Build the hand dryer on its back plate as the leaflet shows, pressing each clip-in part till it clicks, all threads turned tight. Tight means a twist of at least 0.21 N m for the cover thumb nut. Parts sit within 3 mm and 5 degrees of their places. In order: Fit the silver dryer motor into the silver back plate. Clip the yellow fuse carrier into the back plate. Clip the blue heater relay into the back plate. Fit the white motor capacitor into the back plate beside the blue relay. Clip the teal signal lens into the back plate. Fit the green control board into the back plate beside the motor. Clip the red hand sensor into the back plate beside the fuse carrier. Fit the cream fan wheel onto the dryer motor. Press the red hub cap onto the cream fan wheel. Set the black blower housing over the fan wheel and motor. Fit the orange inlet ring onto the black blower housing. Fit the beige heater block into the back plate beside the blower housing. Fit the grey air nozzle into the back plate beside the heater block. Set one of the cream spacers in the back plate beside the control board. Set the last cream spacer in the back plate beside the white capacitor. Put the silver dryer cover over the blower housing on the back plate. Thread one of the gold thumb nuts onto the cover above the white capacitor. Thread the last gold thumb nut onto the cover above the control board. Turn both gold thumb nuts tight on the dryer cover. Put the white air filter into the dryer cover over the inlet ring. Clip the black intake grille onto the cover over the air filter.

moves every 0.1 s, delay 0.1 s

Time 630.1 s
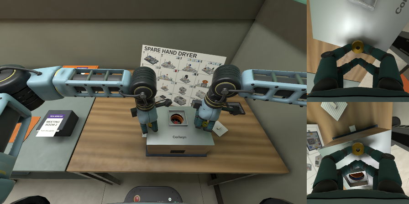C551 R543607313501600500454500411020t518482630i519519631m481505625r481496625e608538276 L489607311500600500510500400020t519518629i519482631m481497625r481506626e413550302

R508499506501576500500 L504499510500575500500
R510499504501576500500 L507499509500575500500
R510498502501575500500e504499494 L509499507500575500500
R510498500500571500500t501535479i500451458m500467471r500533471e505499493 L510499506500572499500
R507498499500552500500e502497496 L507499503500552499500
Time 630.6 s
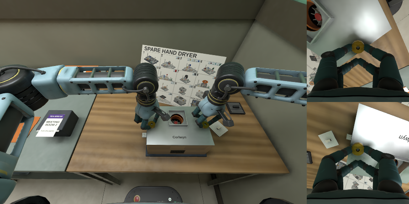C551 R547607315500600500400500494020t518482630i519518631m481505625r481496625e610539273 L490607315500600500419500441020t519518629i519482631m481497625r481506626e415550303

R504499499500530500500 L505499501500530500500t500462476i500552449
L502499499500512500500
hold
hold
hold
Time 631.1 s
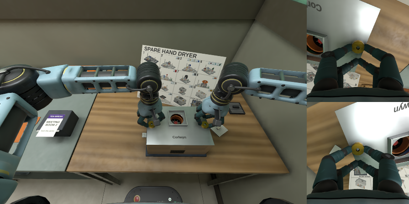C551 R548608316500600500404500530020t519482630i519518631m481505625r481496625e610539273 L492608316501600500404501474020t519519629i519482631m481497625r481506626e416550303

R498498500500496499500t500519492i500470484m500481488r500519488 L499498498500495500500t500478490i500534480m500523483r500477484
R497498500500489499500t499500500i500499500m500499500r500499500 L498498497499488501500t500501500i500501500m500499500r500499500
R494498500500469499500t500498500i500502500m500502500r500498500 L496498496499469501500t500502500i500498500m500498500r500502500
R491498499499449500500t500497500i500504500m500504500r500496500 L493498494499449501500t500504500i500496500m500496500r500504500
R489499498499434500500t500495500i500506500m500510502r500490502 L492499492500434500500t500505501i500495500m500489502r500510502e493496497
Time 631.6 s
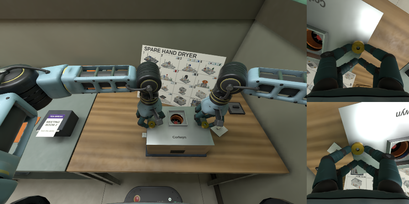C551 R547607316500600500400500504027t519478630i519521631m481507626r481492626e609539274 L491607316500600500414500450027t519522630i519479631m481494626r481508626e416550303

R488499496499427500500t500494500i500505499m500513503r500487503e494499508 L492499490500427500500t500507501i500495500m500486504r500513503
R488499494500425500500m500514504r500487504e494498507 L493500489500425500500t500504501m500485504r500513504
R490499491500425500500t500499500i500501500m500510503r500490503e497498504 L495499488500425501500t500500501m500489503r500510503
R492499490500425500500m500507502r500493502e499500502 L498499487500425501500t500498500
R494499488500425500500e499501501 L500499487500425501500m500496501
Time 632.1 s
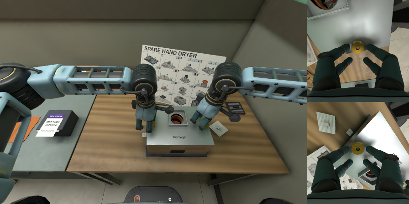C551 R543607314501600500443500418036t519474631i519526631m481523630r481477630e608538276 L489607312500600499497499400036t519526631i519474631m481477630r481523631e413549302

R496500488500425500500m500503501e501502499 L503500488500425501500
R498500487499425500500e502503498 L505500489500424500500r500501500
R501500487499425500500e504503495 L507500490501424500500r500501500
R503499488499425500500e506503493 L509499492501424500500m500499500
R506499489500425500500e507504491 L510499494500425501500
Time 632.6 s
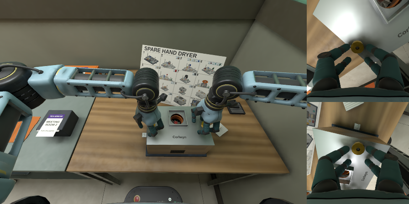C551 R543607309501600500541499409035t519474631i519526631m481525631r481475631e609539275 L491607308500600500584500446035t519525631i519474631m481475631r481525631e415548303

R508499490500424500500e507504490 L511499496500425501500
R510500492500424500500e509504488 L511500498500425500500
R510500494499424500500 L511500501500424500500
R511499497499425500500 L510500503500424500500
R510499499499425500500 L509500505500424501500
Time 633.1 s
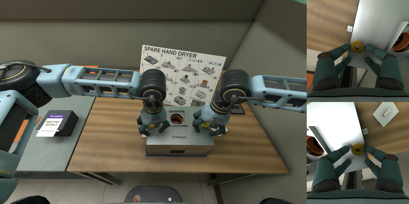C551 R546607307501600500599499490035t519474631i519526631m481525631r481475631e612541270 L496607308500600499589500545035t519525631i519474631m481475631r481525631e419548304

R511499502500425500500 L507499507500425501500
R510499504500425500500e503501494 L506499509501425501500
R509500506500425500500 L503499510501425500500
R507499508499424500500 L501500511501425500500
R505499509499424500500 L498500511500425500500
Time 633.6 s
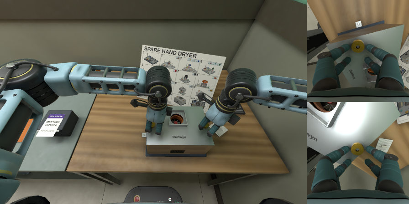C551 R551607309500600500560500580035t519474631i519526631m481525631r481475631e614542267 L498607311500600500507500600035t519525631i519474631m481474631r481525631e422548305

R503499510500424500500 L496500510500425500500
R500500510500425500500e495498507 L494500509500424501500
R498500511500425500500e495496508 L492499508500424501500
R495499510500425500500 L490499506500425501500
R494499509500428500500 L489499505501429500500
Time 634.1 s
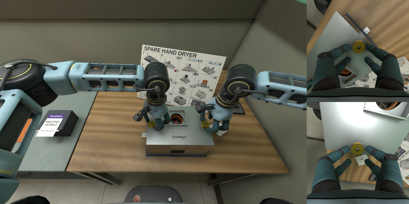C551 R551607313501600500462500593035t519474631i519526631m481525631r481475631e613542269 L496607315500600499418500557035t519525631i519474631m481474631r481525631e421547304

R494499506500447500500 L491500503501448500500
L494500501500470500500
R498499500500488500500
R499499499
hold
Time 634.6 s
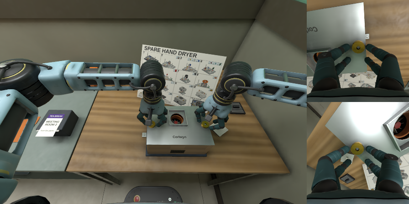C551 R550606315500600500424500565035t519474631i519526631m481525631r481475631e612542271 L494607316500600499401500514035t519525631i519474631m481474631r481525631e419547304

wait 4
R499499499
hold
hold
R499499498500504500500t499510501i500495500m500495500r500504501 L500499499501504500500t500496500i500505500m500505500r500495500
R500500497500511500500 L501499499501511500500
R502500494500531500500t500504500i500495500m500495500r500505500 L504499498501530500500t500496500i500505500
R503500492500550500500t500498499i500495500m500495500r500506500e505499493 L506500496501550500500t500496500i500505500m500505500r500495500
R503500490500566500500t500503499i500499500m500499500r500502500e505499492 L508500494500565500500t500501500i500505500m500505500r500496500
